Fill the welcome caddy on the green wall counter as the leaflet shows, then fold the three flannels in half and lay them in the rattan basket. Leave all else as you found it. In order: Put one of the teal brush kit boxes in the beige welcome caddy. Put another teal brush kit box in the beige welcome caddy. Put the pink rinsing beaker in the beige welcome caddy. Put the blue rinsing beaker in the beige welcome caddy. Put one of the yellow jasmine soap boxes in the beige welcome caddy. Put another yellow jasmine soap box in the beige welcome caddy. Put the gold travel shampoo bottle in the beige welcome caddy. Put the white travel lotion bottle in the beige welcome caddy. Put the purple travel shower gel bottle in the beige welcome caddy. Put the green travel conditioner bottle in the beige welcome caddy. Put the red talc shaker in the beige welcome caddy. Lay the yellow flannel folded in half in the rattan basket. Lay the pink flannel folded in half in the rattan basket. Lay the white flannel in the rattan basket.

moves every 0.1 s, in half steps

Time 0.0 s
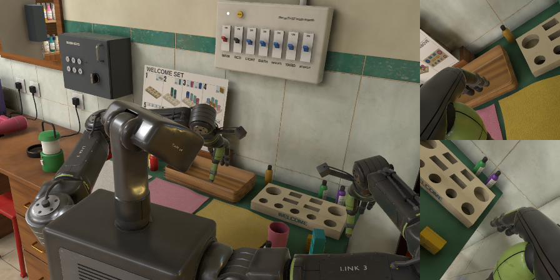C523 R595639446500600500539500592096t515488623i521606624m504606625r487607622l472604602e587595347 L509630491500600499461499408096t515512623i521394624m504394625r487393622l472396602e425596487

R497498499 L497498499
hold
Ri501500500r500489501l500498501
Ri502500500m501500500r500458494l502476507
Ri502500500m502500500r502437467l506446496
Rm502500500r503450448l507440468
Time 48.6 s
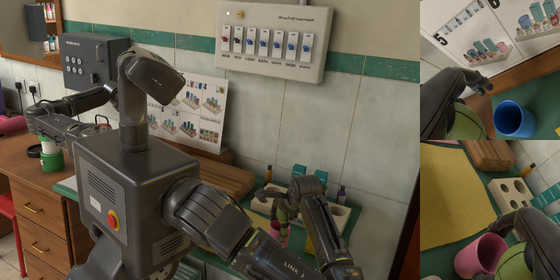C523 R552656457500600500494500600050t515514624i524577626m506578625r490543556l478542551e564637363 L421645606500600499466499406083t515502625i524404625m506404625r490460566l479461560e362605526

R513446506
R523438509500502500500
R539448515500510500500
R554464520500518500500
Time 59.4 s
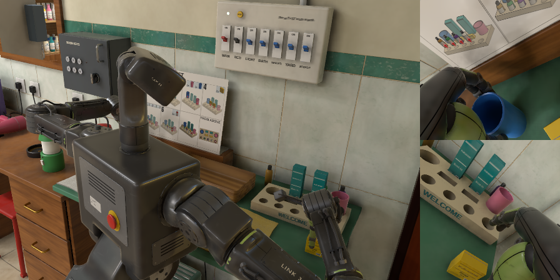C523 R579655456512597521549475584096t515488623i524606624m506606625r490540566l478539560e559630350 L422659606500600500466500406051t515487624i524420625m506421626r490460565l478461559e362605526

Lt501481497i499508499m500508498
Lt501483497r500500497l501499497
Lt501482497i499511499m500510498r500500497l501500498
Ll500500498
Lr500500497l500500498
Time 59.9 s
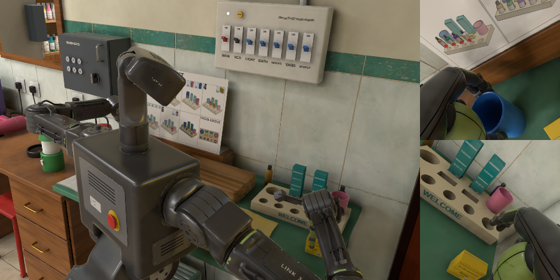C523 R579655456512597521549475584096t515488623i524606624m506606625r490540566l478539560e559630350 L422659606500600500466500406049t515485624i524421625m506421625r490460561l479460555e362605526

Li499510499l500500498
Lr500499497l500499498
hold
hold
Lr500499499l500499498
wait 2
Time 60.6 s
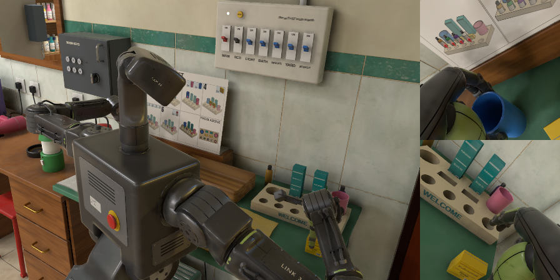C523 R579655456512597521549475584096t515488623i524606624m506606625r490540566l478539560e559630350 L422659606500600500466500406049t515485624i524421626m506421625r490458557l478459551e362605526

Lr499499499
hold
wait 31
L502478499
L503454498
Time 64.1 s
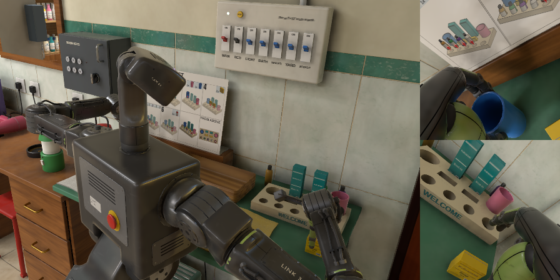C523 R579655456512597521549475584096t515488623i524606624m506606625r490540566l478539560e559630350 L422656606500600500466500406049t515485624i524421626m506421625r490458556l478459551e362605526

L508430494
L515418490
L533426481500504500500
L549442472498506501500
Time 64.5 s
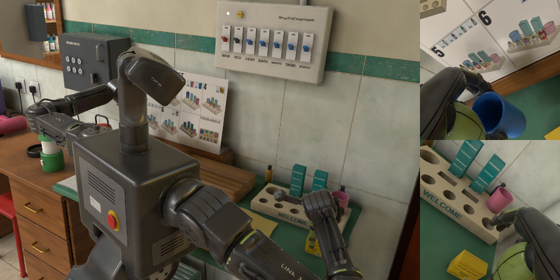C523 R579654456512597521549475584096t515488623i524606624m506606625r490540566l478539560e559630350 L427641603500600500464500407049t515485624i524421626m506421625r490458556l478458551e363605527

L563454465498506501500
L572462460500508500500
L577472456500508500500
L580482454500508500500
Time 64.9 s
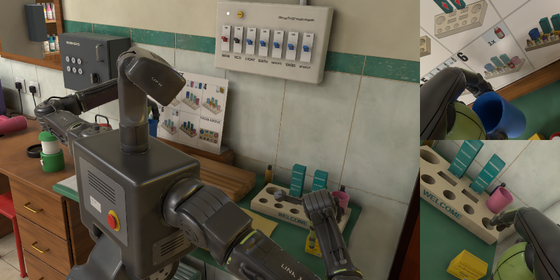C523 R579655456512597521549475584096t515488623i524606624m506606625r490540566l478539560e559630350 L443634595500600500459500409049t515485624i524421626m506421625r490458556l478458551e368604533

L580490454500506500500
L579496453500506500500
L579500453500506500500
L578500451500506500500e547494531
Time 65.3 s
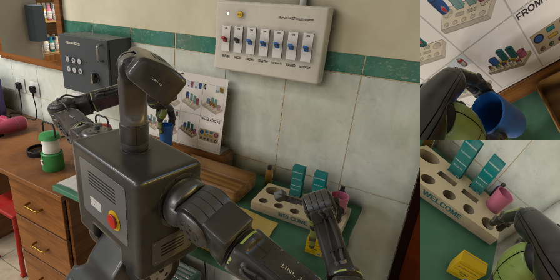C523 R579655456512597521549475584096t515488623i524606624m506606625r490540566l478539560e559630350 L460633584500600500455500411049t515485624i524421626m506421625r490458556l478458551e376604539

L581498451500506500500e550490532
L579498453499506498500e553490530
L578500451
L578498451500504500500
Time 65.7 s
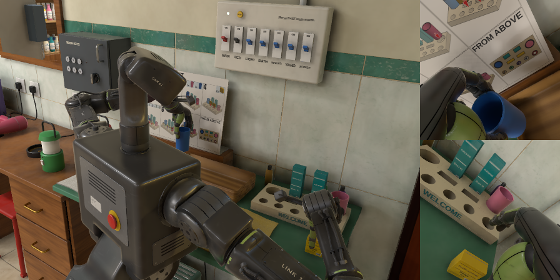C523 R579655456512597521549476584096t515488623i524606624m506606625r490540566l478539560e559630350 L478634574500600500452500412049t515485624i524421626m506421625r490458556l478458551e388602546

L579498453500506500500
L579500453500506500500
L576500452500506500500
L576498452500506500500e576488517
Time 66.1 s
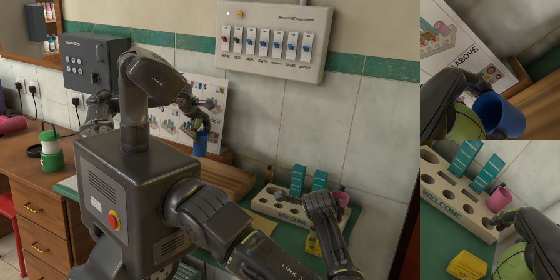C523 R579655456512597521549476584096t515488623i524606624m506606625r490540566l478539560e559630350 L495634564499600500448499415049t515485624i524421626m506421625r490458556l478458551e405601552

L578498451500506500500e578486513
L576496452502506499500
L576498452
L576498452499504498500
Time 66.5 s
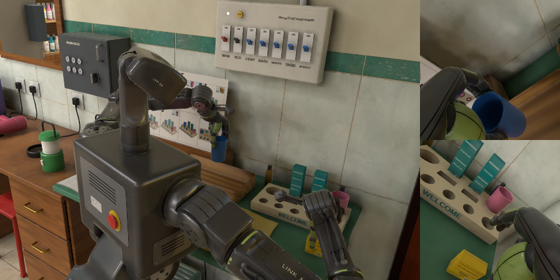C523 R579655456512597521549476584096t515488623i524606624m506606625r490540566l478539560e559630350 L513634553499600500445500416049t515485624i524421626m506421625r490458556l478458551e423599554

L576500452499506498500
L576500455502506499500e583490488
L576500452502506499500
L576498452499506498500
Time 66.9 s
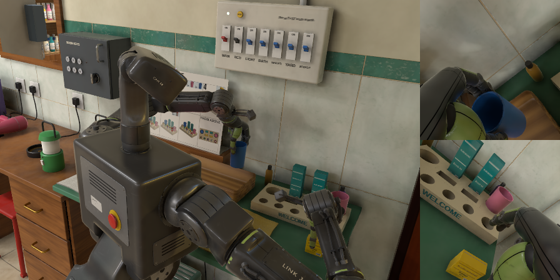C523 R580655456512597521549476584096t515488623i524606624m506606625r490540566l478539560e559630350 L530634543500600500441500419049t515485624i524421626m506421625r490458556l478458551e442597552

L576506455499506498500
L575512458500506500500
L573520459500506500500e574506468
L573526461499506498500e566504466
